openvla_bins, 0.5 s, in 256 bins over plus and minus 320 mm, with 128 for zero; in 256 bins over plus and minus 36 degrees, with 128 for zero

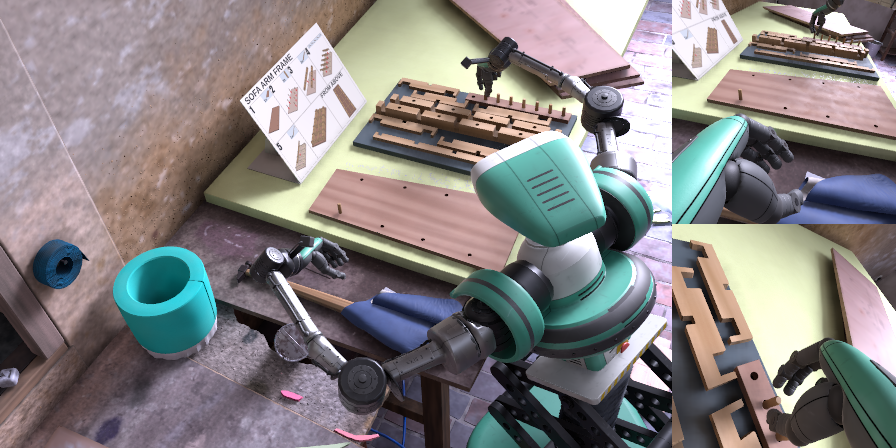R 457 -411 2198, 13 69 71, -15 -70 70, 22, tips 15 29 124, 24 66 125, 6 66 125, -10 40 66, -22 39 60. L 12 101 1689, 75 49 45, -4 71 -70, 31, tips 15 -24 124, 22 -70 126, 4 -70 125, -13 -71 121, -27 -72 109. Base. Camera 1445, -12 -69 -71

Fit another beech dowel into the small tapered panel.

129 132 132 128 128 128 19 128 131 128 128 126 128 128 125 128 128 128 128 128 128 128 128 128 128 128 128 128 84 128 128 128 128 128 128 128 128 128 128 128 128 128 128 128 128 128 128
